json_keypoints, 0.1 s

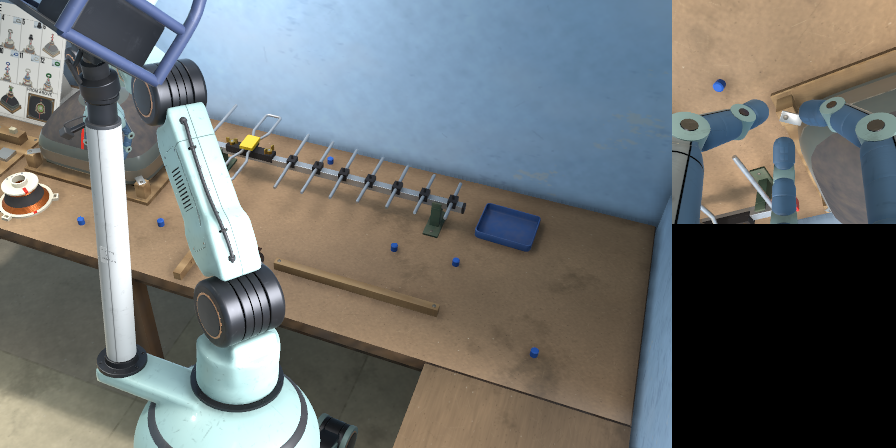R 299 501 878, 0 0 -100, 78 63 0, 27, tips 0 -22 147, 18 11 146, -18 11 146. Base. Camera -751 -471 1915, 68 28 -68, 38 -92 0
{"arm": {"points": [299.1, 500.3, 997.7, 280.8, 486.0, 877.6, 317.3, 515.5, 877.7], "thumb": [0.0, -21.7, 146.9], "index": [18.5, 10.9, 146.1], "middle": [-18.4, 10.7, 146.5]}, "base": [0.0, 0.0, 0.000]}

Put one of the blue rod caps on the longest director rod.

{"arm": {"points": [257.7, 535.1, 988.7, 240.3, 519.8, 868.5, 273.9, 553.3, 868.8], "thumb": [0.0, -22.2, 147.3], "index": [18.8, 11.1, 146.2], "middle": [-19.1, 11.5, 146.0]}}
